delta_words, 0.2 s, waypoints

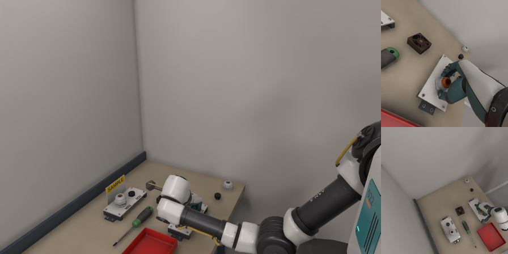R -14 655 766, 0 100 0, 39 0 92, 37, tips 13 22 124, 24 74 125, 6 74 125, -10 40 64, -21 39 57. Base. Camera 693, 0 37 93, 100 -1 0

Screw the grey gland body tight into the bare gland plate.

R down 1 away 1 cw 14 close 16t504523494i499487498m500488497r500500497l501501497 B500500500
